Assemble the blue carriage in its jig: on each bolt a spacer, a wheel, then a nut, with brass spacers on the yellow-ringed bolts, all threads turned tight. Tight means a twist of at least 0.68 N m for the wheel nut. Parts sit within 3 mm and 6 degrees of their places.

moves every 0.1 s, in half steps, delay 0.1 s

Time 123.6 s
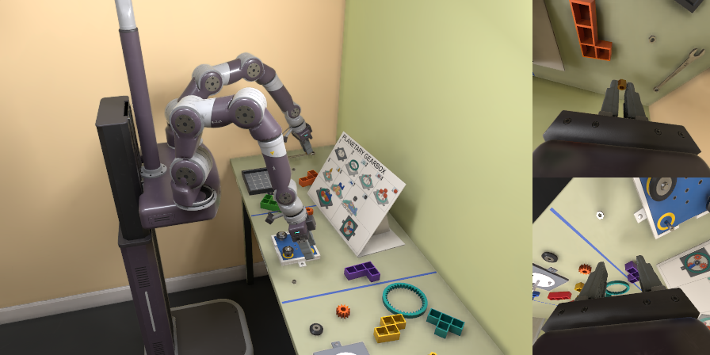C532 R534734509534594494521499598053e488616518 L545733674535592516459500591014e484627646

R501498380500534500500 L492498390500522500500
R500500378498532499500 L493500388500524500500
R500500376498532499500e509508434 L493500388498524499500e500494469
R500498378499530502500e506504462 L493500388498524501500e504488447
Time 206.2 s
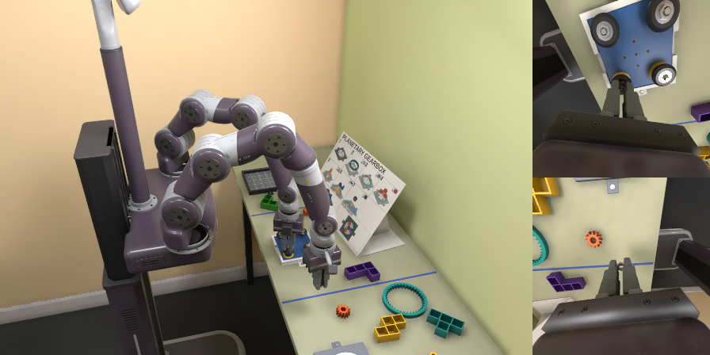C532 R537734479500600500406500465012e505615479 L517750538500600500592500460012e486631549

L498500501500610500500
L498500501499608502500
L498500501499608502500
L498500501500610500500
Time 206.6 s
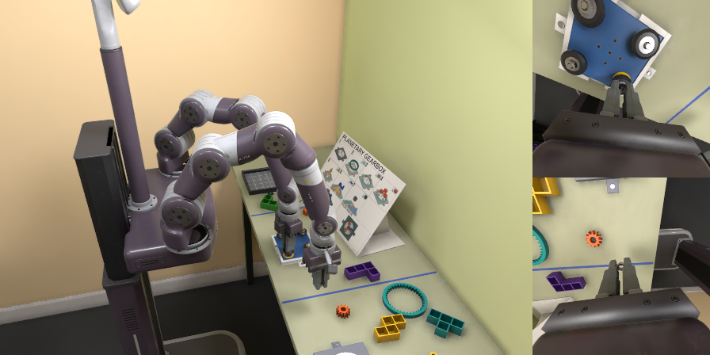C532 R537734479500600500406500465012e505615479 L517750538500600500533500406012e486631549

L499500502500602500510
L499500502498562501508
L498498501498522499500
hold
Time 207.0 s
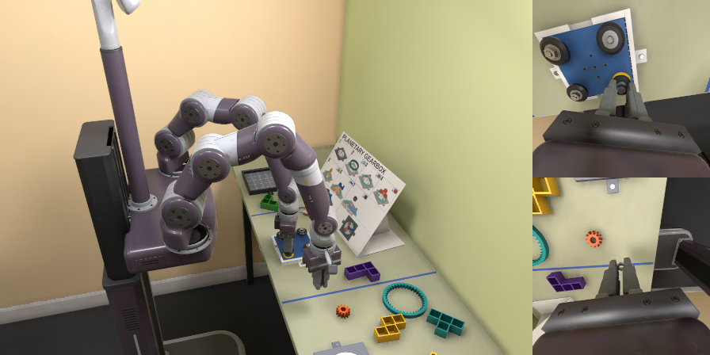C532 R537734479500600500406500465012e505615479 L517750538500600500484500401020e486631550

L498498499500492500500
L498500501500456500500
L498498501500416500500
L499498502502398501500
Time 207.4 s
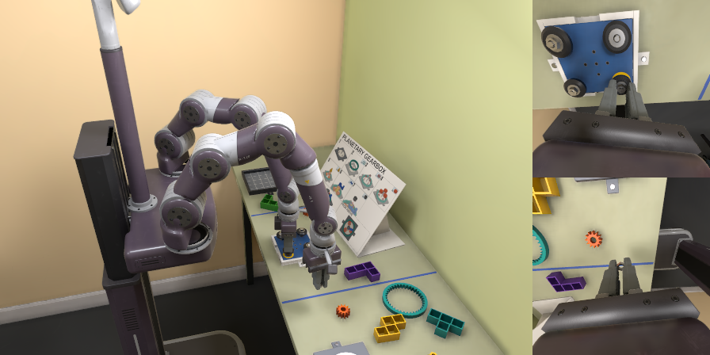C532 R537734479500600500406500465012e505615479 L517750538500600500517500401020e486631550

L499498502502396501500
L498498501501398498500
L498498501501396498500
L498498499500396500500
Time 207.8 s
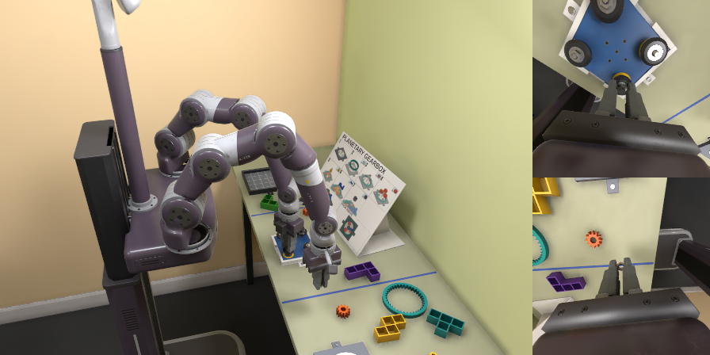C532 R537734479500600500406500465012e505615479 L517750538500600500581500442020e486631550

L498498499500396500500
L498498501502396501500
L498498501502396501500
L498500501501398498500
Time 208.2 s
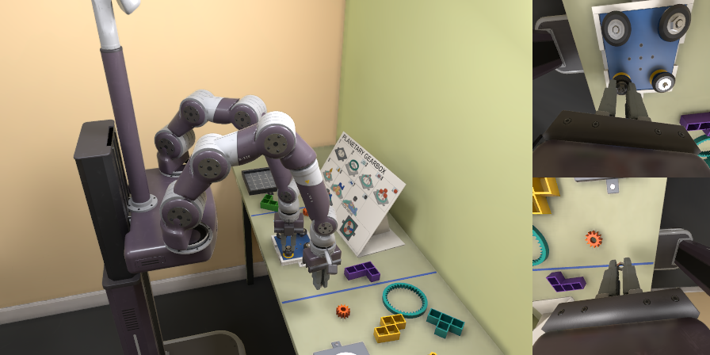C532 R537734479500600500406500465012e505615479 L517750538500600500599500517020e486631549

L498500501501398498500
L498498501500396500500
L498498501500396500500
L498498501500396500500
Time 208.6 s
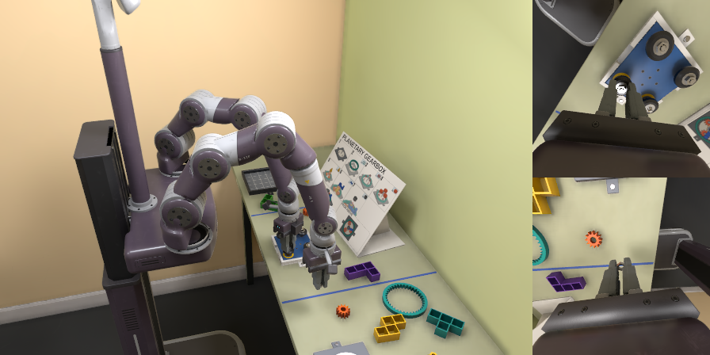C532 R537734479500600500406500465012e505615479 L517750538500600500558500581020e486631549

L498498501500396500500
L498498501501396498500
L498498501502396499500
L498498501500396500500
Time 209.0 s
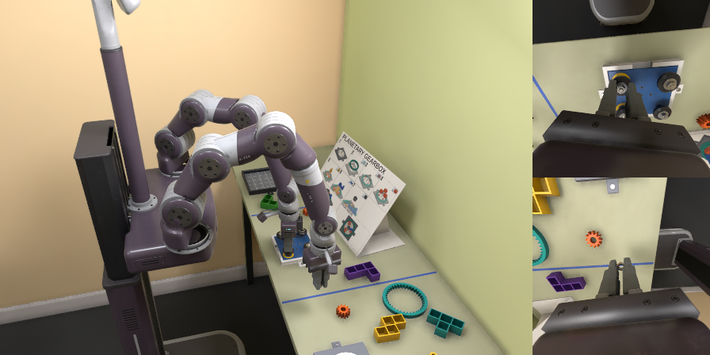C532 R537734479500600500406500465012e505615479 L517750538500600500483500599020e486631549

L499498502500398500500
L499498502500398500500
L498500499501404498500
L498500501501440498500
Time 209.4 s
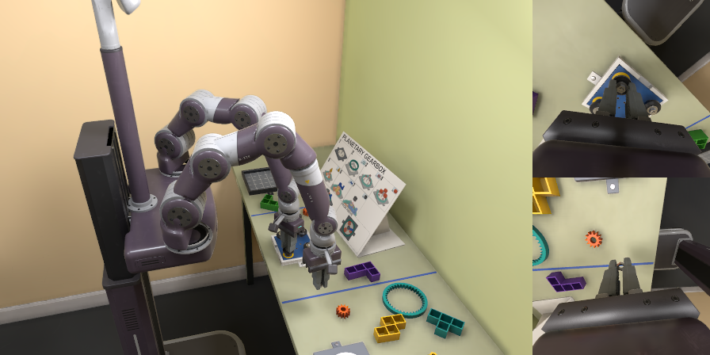C532 R537734479500600500406500465012e505615479 L517750538500600500420500560020e486632549

L498498501500478500500
hold
hold
L498498501500502500480
